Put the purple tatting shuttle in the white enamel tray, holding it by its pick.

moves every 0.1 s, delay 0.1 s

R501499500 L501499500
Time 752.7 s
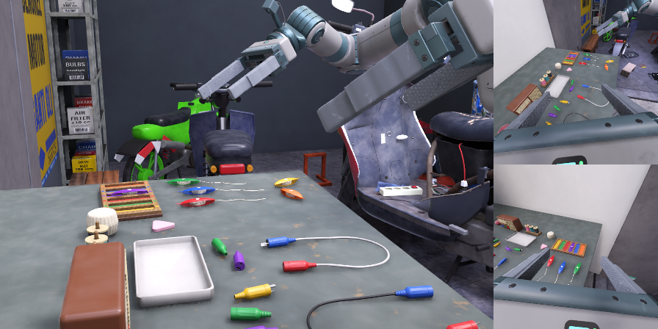C514 R480532510428550451449511586128e571516614 L529520379447555564575496566128e618547320

R498500498
R494503494
R489506490
R485509486
R483509484e468462498
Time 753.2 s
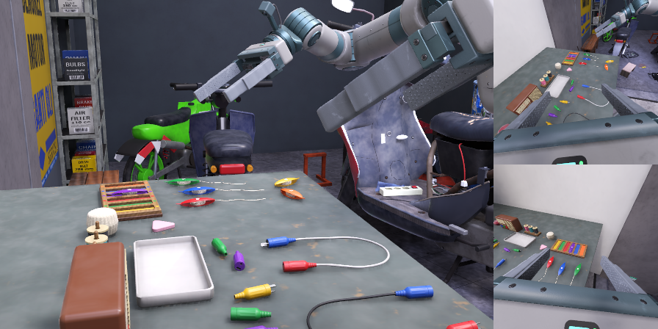C514 R477534508428550451449511586128e567514614 L529520379447555564575496566128e618547320

R484509485500500500490
R486508488
R489506491
R490505493e487510492
R491504492e490526490
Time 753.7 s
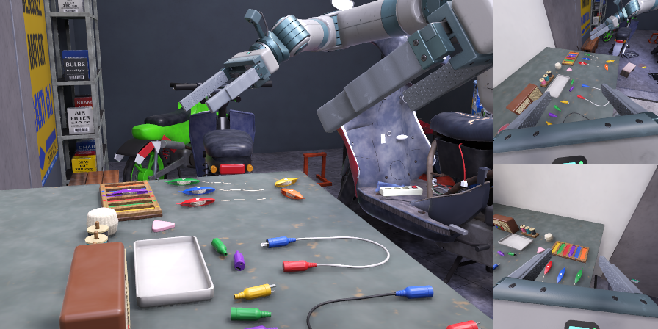C514 R470538502428550452450511586118e555501612 L529520379447555564575496566128e618547320

R491504491e491533488
R491505490e492536487
R491505490e492535486
R491505491
R489505491500500500482
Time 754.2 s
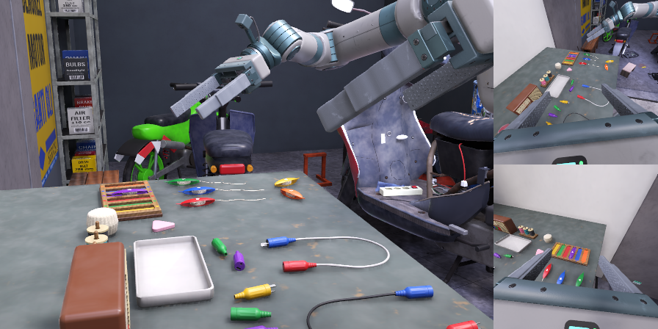C514 R466540498428550451450511586118e552513607 L529520379447555564575496566128e618547320

R483509487503502497500e479541471
R475514481506504493500e466557452
R469519474508506489483e454558437
R464524469511507487500e444544427
R461528466512508485482e440529421
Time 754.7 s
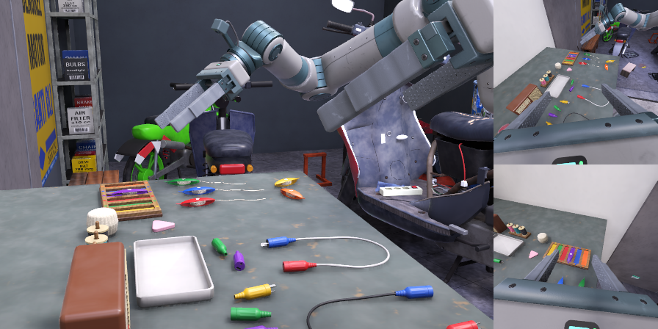C514 R457545493430557457454510588083e542532593 L529520379447555564575496566128e618547320

R459530465513508484500e441517418
R460531466513509484482e448509420
R466530472511507487500e460504432
R475527480509506490497
R484521490
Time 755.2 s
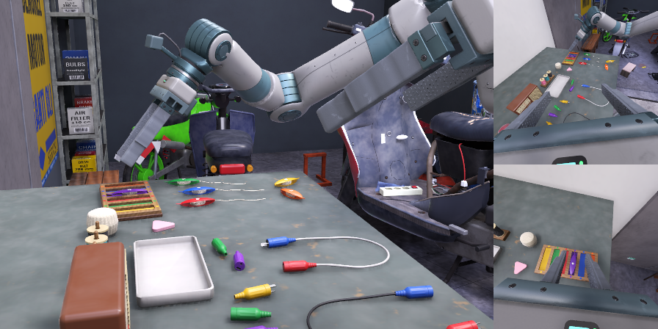C514 R438560477443579478466502594044e519540561 L529520378447555564575496566128e618547320

R491514496
R496508499
R499503500
hold
hold
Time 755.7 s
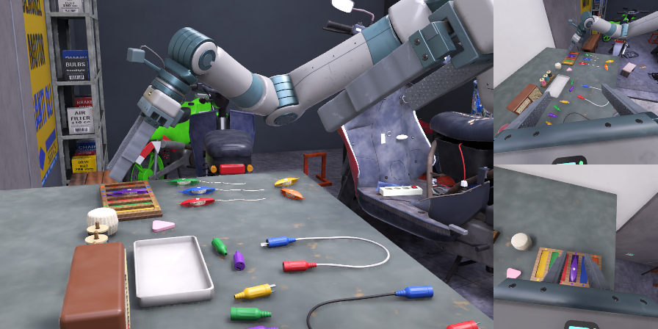C514 R435565475445582482468500595044e516540553 L529520379447555564575496566128e618547320

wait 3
R501498501
hold
R502498501
hold
hold
R501499501
R500499501500500500489
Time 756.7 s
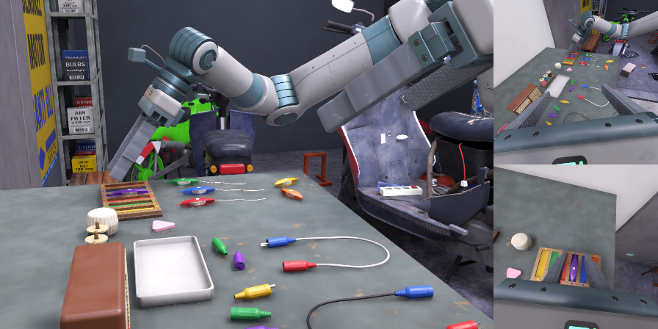C514 R435565475445582482468500595044e516540553 L529520379447555564575496566128e618547320

R498502500
R494506498500500500489
R491510497
R489513496500500499489
R490514497
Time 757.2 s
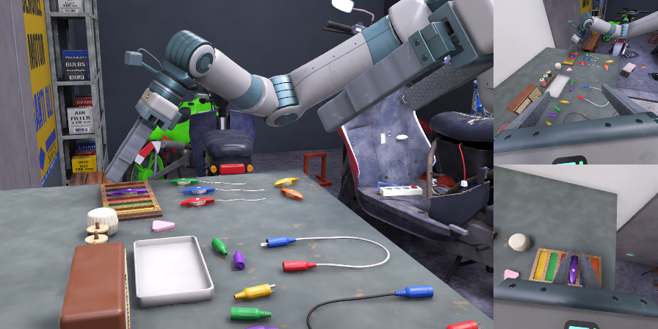C514 R434566475445582482468500595022e516541552 L529520379447555564575496566128e618547320

R494513498
R497510499
R500507500
hold
R501501500
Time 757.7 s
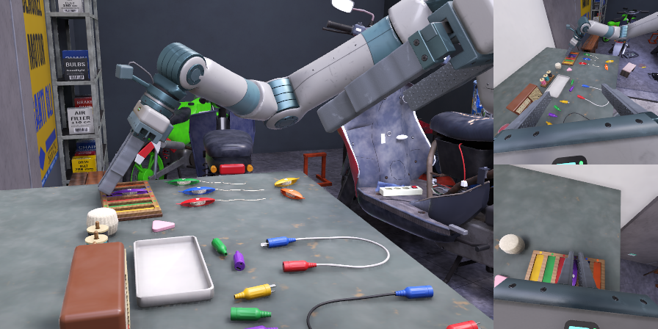C514 R430572474446582482469500595011e516542551 L529520379447555564575496566128e618547320

hold
hold
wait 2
R501499501500500501497
hold
R501499501500500500497
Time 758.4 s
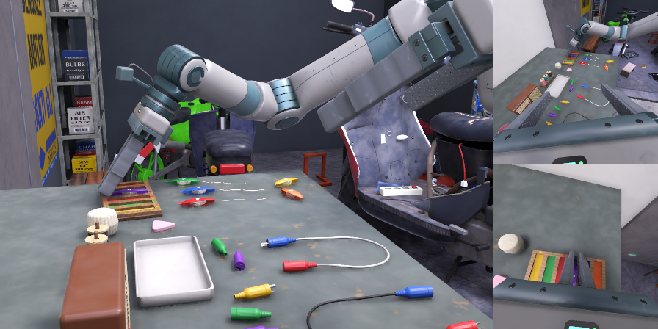C514 R430573474446582482468500595006e516542551 L529520378447555564575496566128e618547320

hold
R500498500
R501496500
R501494500
R501490500
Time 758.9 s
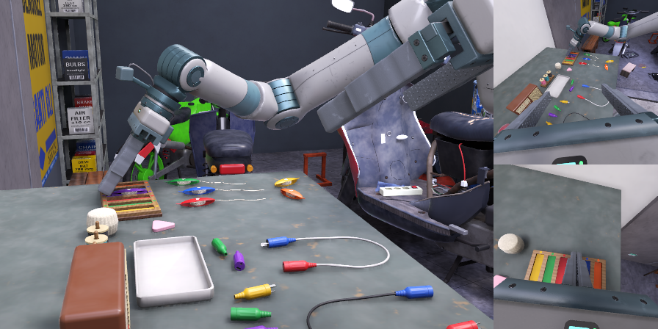C514 R430573474446582482468500595001e516542551 L529520379447555564575496566128e618547320

R501486500
R501482500
R501481501
R501483501
R501487501
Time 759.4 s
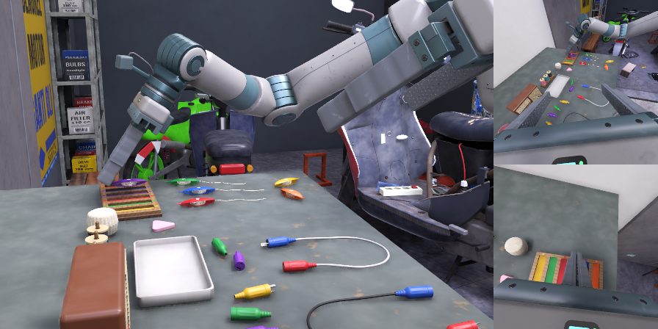C514 R431568474446582482468500595001e514540551 L529520379447555564575496566128e618547320

hold
hold
hold
hold
R502495496500499500500e499502495
R505491491500497500500e498501493
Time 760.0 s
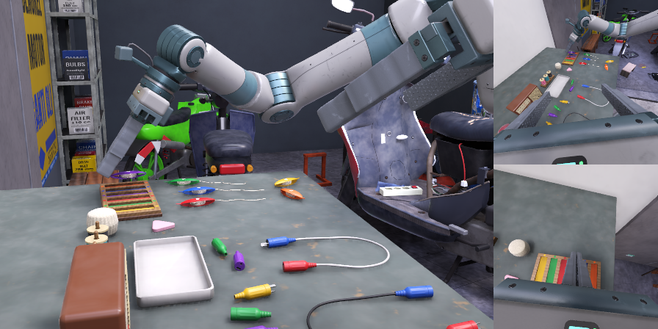C514 R431564474446582482468500595001e513538551 L529520379447555564575496566128e618547320

R509487482500494500500
R513485475500492500500
R518484465500489500500
R522483456500487501500
R526484448500485501500
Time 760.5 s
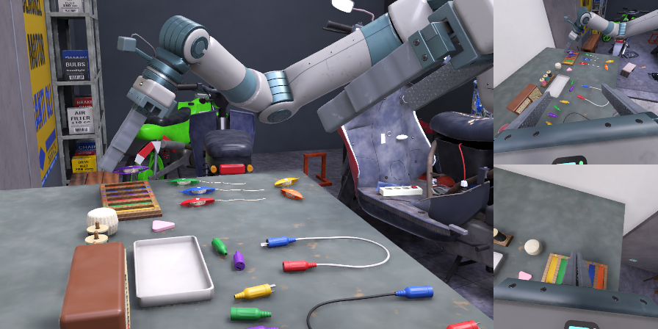C514 R434560466448582477460500592001e511538547 L529520379447555564575496566128e618547320

R528487444500484500500e491501468
R529490442500484500500
R530493441499484500500
R530496441499484500500
R530497442499483500500
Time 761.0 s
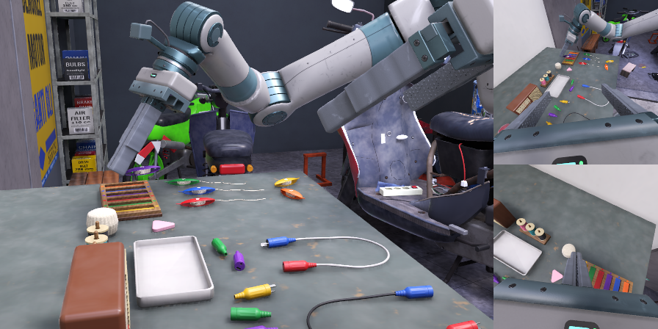C514 R446555442454582466440499580001e508537534 L529520378447555564575496566128e618547320

R530501442500483500500e497502462
R530503442500483500500e499504461
R529507442500484500500
R529510444499484500500
R528514448499485500500
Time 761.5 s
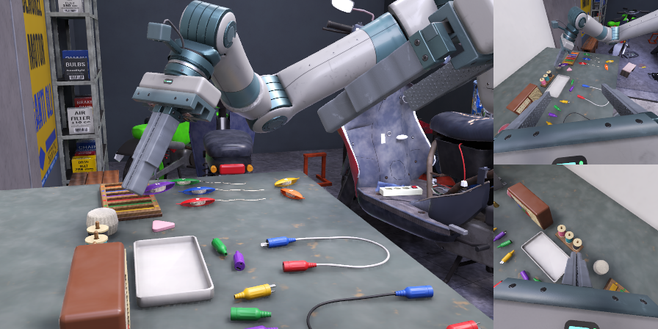C514 R457555419463582457424500565001e506538519 L529520378447555564575496566128e618547320

R525517454499486500500
R520519463500489500500e503503478
R515519472500492500500e500499487
R510516483e500498493
R506511491
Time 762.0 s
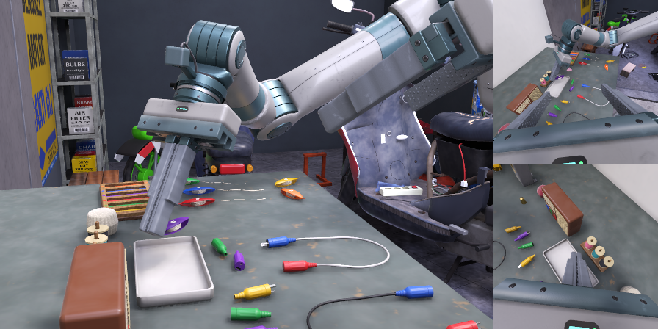C514 R468563397473582450412500548001e507539507 L529520378447555564575496566128e618547320

R503506496
R502502499
hold
hold
hold
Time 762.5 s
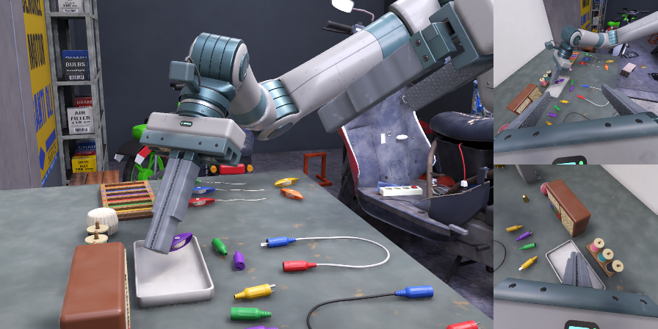C514 R469567395473582449411500546001e508539506 L529520378447555565575496566128e619547320

R500503502
R500508502499500501500
R500512502
R500513502
R501512502
R501510502e499499503
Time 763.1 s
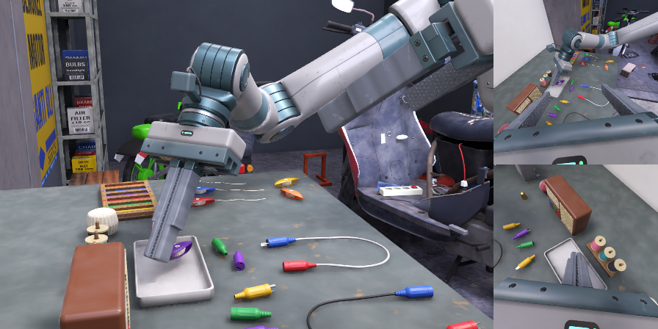C514 R469570395473581449411500546001e509541508 L529520378447555565575496566128e619547320

R501507501e496494503
R500503501e494491503
hold
R500500502
hold
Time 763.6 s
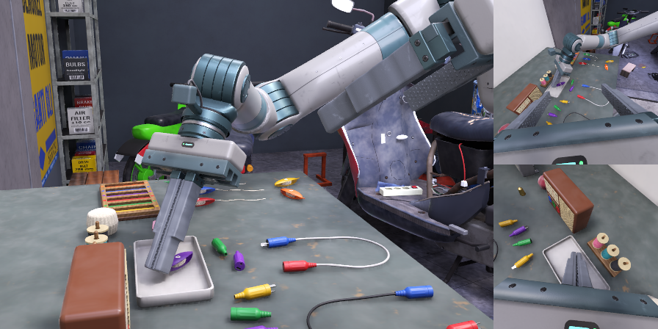C514 R469573395473581449411499546001e508540509 L529520378447555565575496566128e619547320

hold
hold
R501499501500500500515
hold
hold
hold
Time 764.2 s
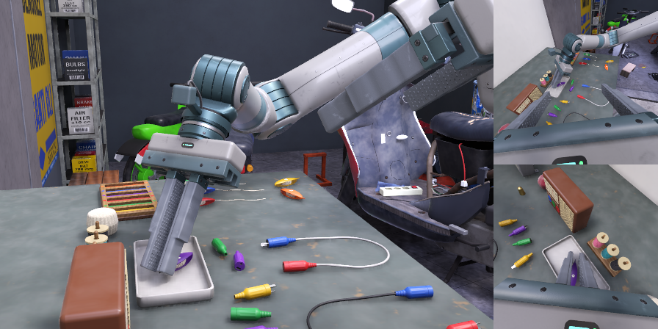C514 R469574395473581449411500546016e507540510 L529520378447555565575496566128e618547320

R500496501
R500492501
R501484502500500500506
R503476505
R506467510500500500512
R510459517
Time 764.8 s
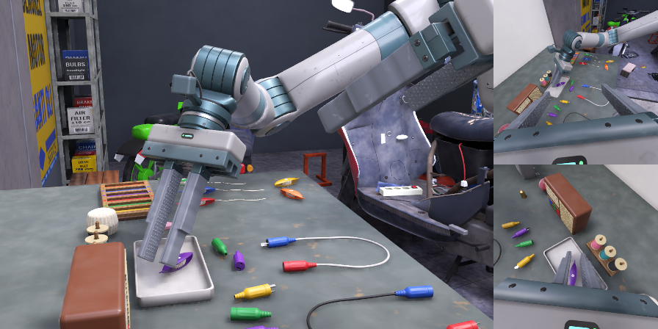C514 R469569395473581449411499546022e506537510 L529520378447555565575496566128e618547320

R512457523500500500513
R513461526
R512469524500500500513
R510477520
R508486513
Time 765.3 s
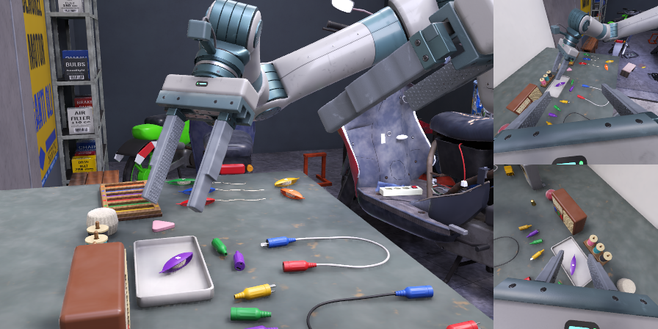C514 R474553404472581449412499547060e503531516 L530520378447555565575496566128e619547320

R505493507
hold
R501498502
hold
hold
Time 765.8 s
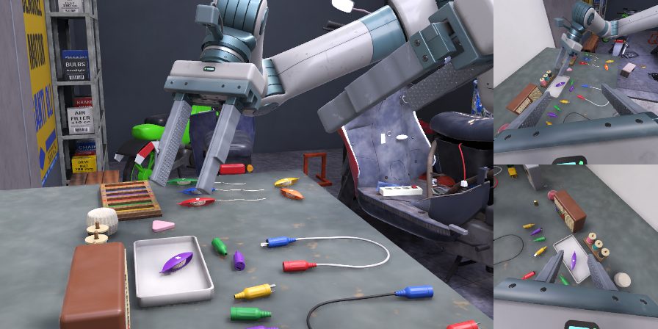C514 R476550407472581449411499547060e502529519 L529520378447555565575496566128e618547320

hold
hold
hold
hold
hold
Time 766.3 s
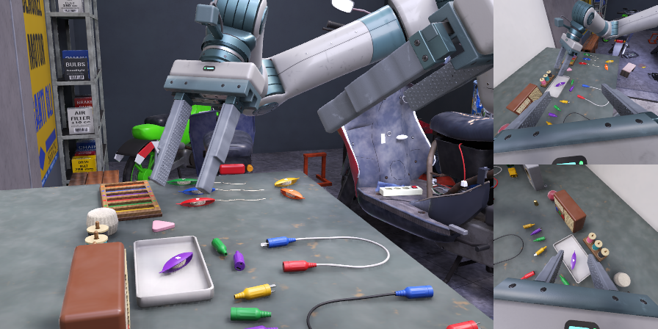C514 R476550407472581449411499547060e502529519 L529520378447555565575496566128e618547320

done
